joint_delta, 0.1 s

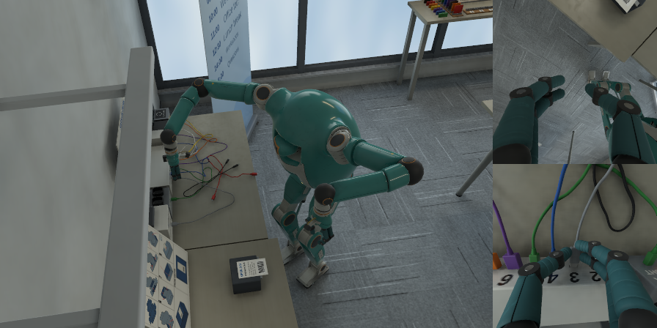R joints 78 81 -73 90 95 -68 -38, 511 -391 799, 3 7 -100, 44 90 8, 7, tips 0 -13 145, 12 8 145, -12 14 147. L joints 84 115 -61 122 -69 82 -60, 361 404 986, 1 -5 -100, 1 -100 5, 30, tips 0 24 145, 12 -23 146, -12 -23 146. Torso joints 432. Base. Camera 1141 1067 2312, -43 -59 -69, -78 62 -5

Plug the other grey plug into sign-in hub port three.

R498494501488503500491493t500513494i500493497m500486495 L500500500500500500500499t500500500i500500500m500499500 B500500500
